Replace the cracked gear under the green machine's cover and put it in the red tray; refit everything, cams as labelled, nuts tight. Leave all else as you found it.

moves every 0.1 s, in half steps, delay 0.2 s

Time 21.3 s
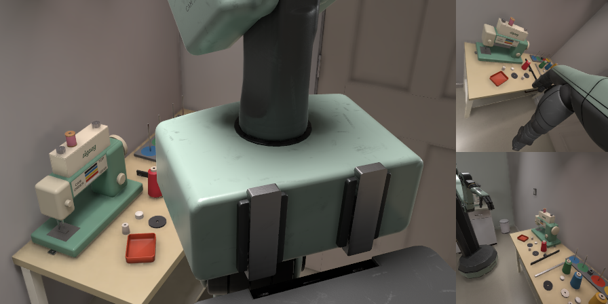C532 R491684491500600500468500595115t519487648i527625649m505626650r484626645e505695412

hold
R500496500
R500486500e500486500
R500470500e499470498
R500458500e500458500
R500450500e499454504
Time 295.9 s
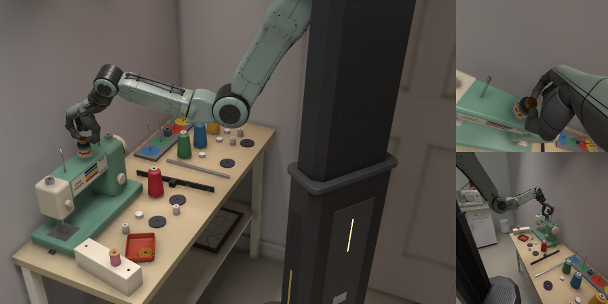C532 R392710591500600500423500563006t518538628i526573630m508553576r486550568e503666565

R498498494501542498500t508517492i503484492
R496498493501542498500
R494500493499544498500
R494498493500544500500
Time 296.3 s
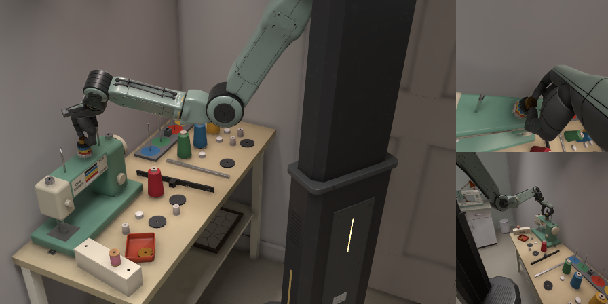C532 R392710591499600500447500585007t519538628i524573630m508554576r486552567e498663562

R494498493502542499500t508517492
R493498496501530498500i503485492
R493498496
hold
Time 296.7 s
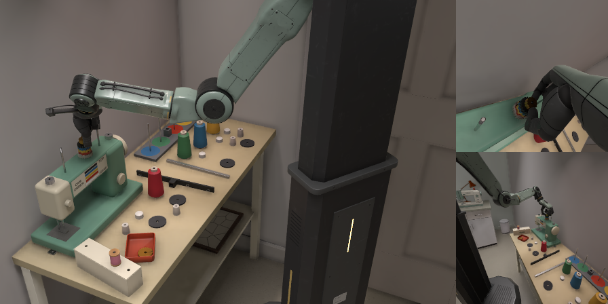C532 R393710591499600501477499597007t518538628i524573630m508554576r486552567e490659560

hold
R486498496498502499500t507514494i502488494
Rt503506498i501494498
Rt499500500i500500501
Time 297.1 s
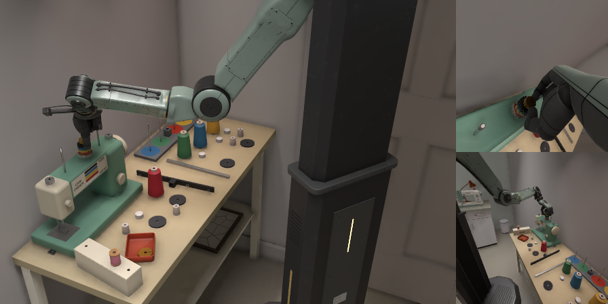C532 R393710591500600501482499598005t519538627i524572629m508554576r486552567e489658560

R486498496500502500500t500499500i500501500
hold
Rt502499499i500500499
Rt502498499i500500499
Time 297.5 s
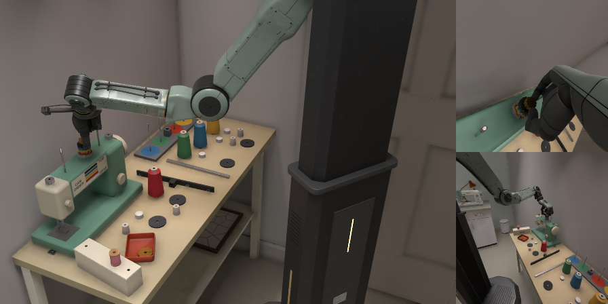C532 R393710590499600500484500599008t517537628i524575631m508554576r486552567e488657560

R496500501t503494500i500504499m500499502r500499502
Rt504493500i499506499m500499507r500498506
Rt505493501i499506500m500500508
R502500499499490498500t502498501i499503501m500500507r500499506
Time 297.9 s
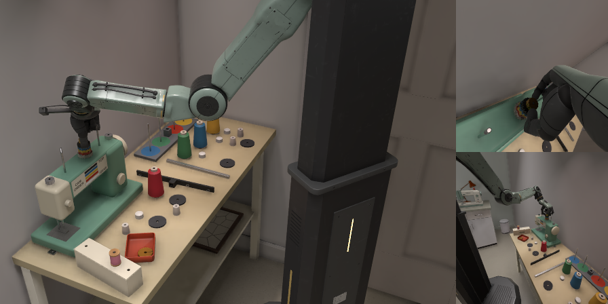C532 R392710590499600500485500599012t519534628i523577630m508553576r486552567e487657560

R500500500499474498500t501501501m500500507r500499506
R501500502500462500500r500499506
R501500502500452500500t500502500m500500504r500499504
R501500502500448500500
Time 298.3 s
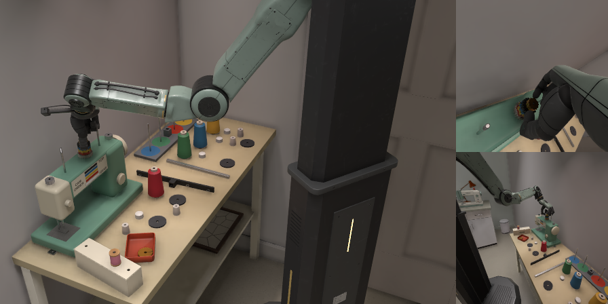C532 R392710590500600500475500597020t522529629i523582630m508553585r487550575e489658560

R501500502501446502500
R500500500501460502500r500500501
hold
hold
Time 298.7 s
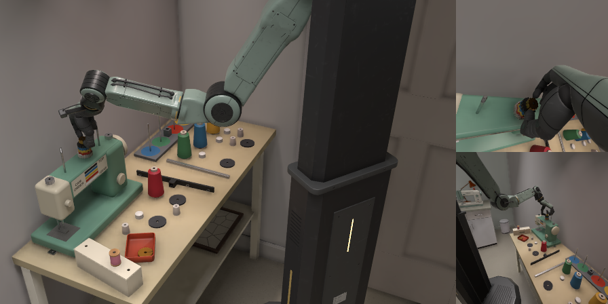C532 R392710591500600501440500580018t522530629i523582630m508553589r487549579e498664563

hold
Rt500503500i501496500
Rt500507500i501493500
Rt500509500i501495500
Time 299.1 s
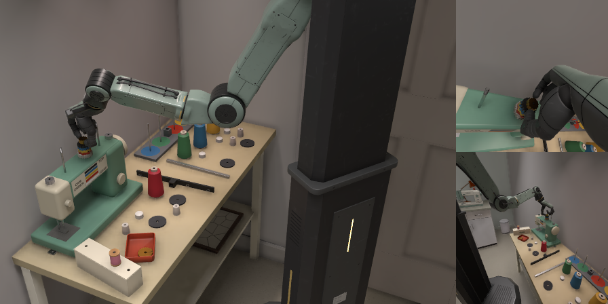C532 R391710591500600501435499576018t522531629i523582630m508553589r487549580e500664563

Rt500501500i501495500
Rt500497499i500499500
Rt501507495i502489495m500500498r500500498
Rt502518491i503481490m500500496r500500496
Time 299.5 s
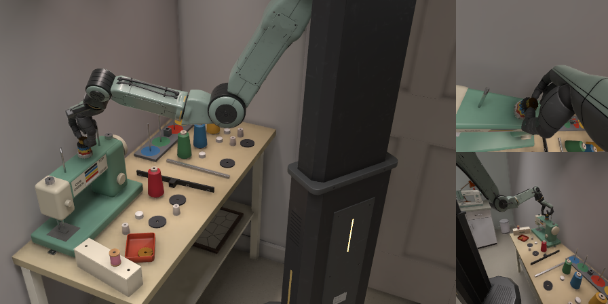C532 R392710590500600501435499576011t522535630i524577631m508553589r487549580e500665563

Rt502516493i503485492
R502498499500510500500t501512496i502489496m500500496r500500496
R502498499500526500500t502514495i503486494m500500496r500500497
R499498498500534500500t502517493i502484492m500500496r500500497
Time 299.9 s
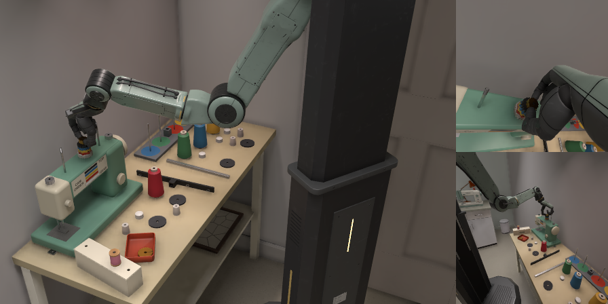C532 R391710591500600501435499576009t522536628i524574630m508553586r487549577e500665563

R499500498500538500500t503518492i502482491m500500496r500501497
R501500498500540500500t504520491i503481490m500500496r500501497
R499498498500538500500t505522489i504480488r500501497
R498500499499538498500t506523488i505478487m500500497r500501497
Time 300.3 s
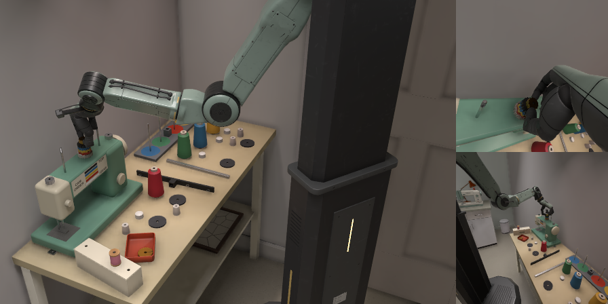C532 R392710591500600501454499589008t520536628i524574630m508553581r487549573e495662561

R497498497499538498500t506524488m500501497r500501497
R498498499500528500500t507523489
Rr500501498
hold
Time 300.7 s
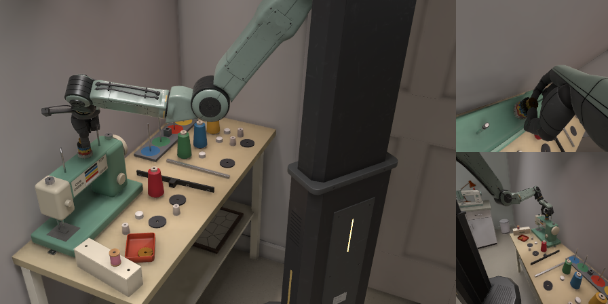C532 R392710590500600500482500598007t519537628i524574629m508553577r486551569e488657560

R500498500500502500500t509522489i504479489
hold
Rt509521491i504481490
Rt504510496i501490496
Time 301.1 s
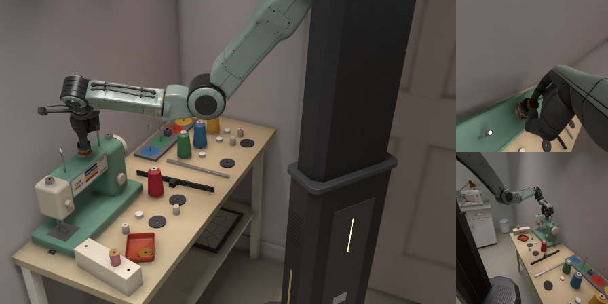C532 R392710590500600500487500599008t518537628i524573629m508554576r486551567e486656559

R500498500499502498500t499500500i499500500
R500498500499504498500t499500500
R500500500500504500500t500499499i500500499
Rt501499499i500500499
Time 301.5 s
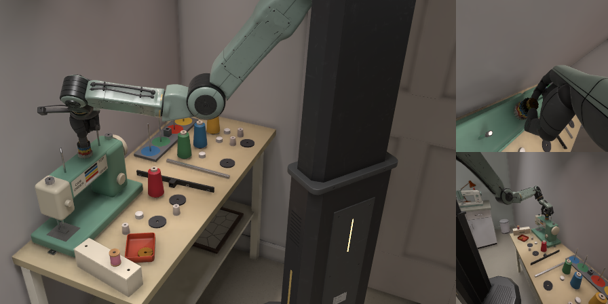C532 R392710590500600500488500599009t518536629i524574630m508554576r486551567e486656559

Rt501498499i500501499
Rt501494501i499505499m500500501r500499501
Rt504493501i499507500m500499506r500498506
Rt504495500m500499507r500499507
